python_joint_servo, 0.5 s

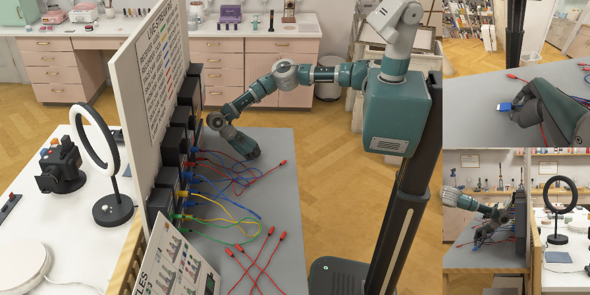R joints 83 11 -116 53 -54 103 76, 489 -88 29, -22 -45 -87, -89 45 -1, 7, tips 15 31 124, 15 63 125, 6 44 75, -10 41 66, -22 39 60. Torso joints 737. Base. Camera 226 1166 972, 25 -77 -58, -96 -28 -3
arm.servo_j([1.451, 0.190, -2.021, 0.923, -0.948, 1.800, 1.318])
arm.gripper.move(0.007)
arm.move_thumb(0.015, 0.031, 0.124)
arm.move_index(0.015, 0.063, 0.125)
arm.move_middle(0.006, 0.044, 0.075)
arm.move_ring(-0.010, 0.041, 0.066)
arm.move_little(-0.022, 0.039, 0.060)
torso.move(0.737)
base.move(0.000, 0.000, 0.000)

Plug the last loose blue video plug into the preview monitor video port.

arm.servo_j([1.472, 0.335, -1.955, 1.122, -0.960, 1.651, 1.225])
arm.move_little(-0.021, 0.039, 0.060)
